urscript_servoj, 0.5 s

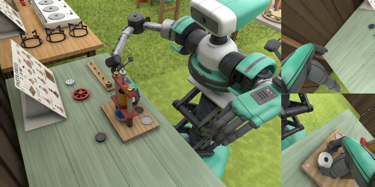R joints 100 66 -97 111 122 -65 -71, 426 -166 803, -2 2 -100, -26 97 3, 43, tips 15 16 124, 24 74 126, 6 74 125, -10 43 56, -22 42 51. L joints 104 66 -28 90 86 -115 4, 459 398 1185, 0 0 -100, -95 30 0, 96, tips 15 12 123, 21 -106 124, 4 -106 125, -13 -107 122, -28 -104 102. Torso joints 157. Base. Camera 836 561 1592, -40 -63 -67, -86 51 3
servoj([1.7403, 1.1524, -1.6924, 1.9320, 2.1239, -1.1266, -1.2422]) # right
rq_move(142) # right
set_thumb([0.015, 0.016, 0.124]) # right
set_index([0.024, 0.074, 0.126]) # right
set_middle([0.006, 0.074, 0.125]) # right
set_ring([-0.010, 0.043, 0.056]) # right
set_little([-0.022, 0.042, 0.051]) # right
servoj([1.8127, 1.1503, -0.4939, 1.5754, 1.4997, -2.0041, 0.0670]) # left
rq_move(0) # left
set_thumb([0.015, 0.012, 0.123]) # left
set_index([0.021, -0.106, 0.124]) # left
set_middle([0.004, -0.106, 0.125]) # left
set_ring([-0.013, -0.107, 0.122]) # left
set_little([-0.028, -0.104, 0.102]) # left
set_torso([0.157])
set_base([0.000, 0.000, 0.0000])

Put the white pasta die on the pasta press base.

servoj([1.7370, 1.1610, -1.6939, 1.9415, 2.1163, -1.1107, -1.2244]) # right
rq_move(129) # right
set_thumb([0.015, 0.013, 0.125]) # right
set_index([0.024, 0.076, 0.126]) # right
set_middle([0.006, 0.077, 0.126]) # right
set_ring([-0.010, 0.044, 0.055]) # right
set_little([-0.021, 0.041, 0.052]) # right
